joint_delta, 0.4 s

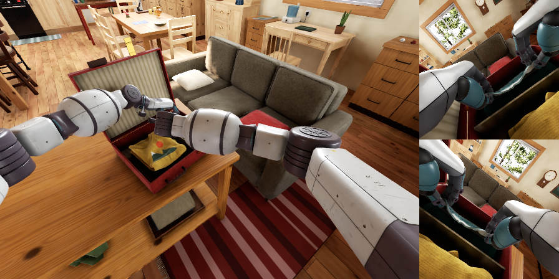R joints 89 10 -87 81 20 -98 105, 816 77 858, 18 -10 -98, 80 -56 21, 0, tips 22 55 152, 30 73 154, 5 70 154. L joints 91 37 -80 60 114 -39 -49, 927 198 859, 12 -18 -98, -61 76 -22, 0, tips 22 -57 152, 30 -77 154, 5 -73 154. Torso joints 484. Base. Head 0 45. Camera 195 0 1451, 71 0 -71, 0 -100 0

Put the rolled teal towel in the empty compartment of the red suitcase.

R497497499500498498503500t501509497i500494498m500498499 L496505502505500501498500t501493497i500505499m500502499 B500500500
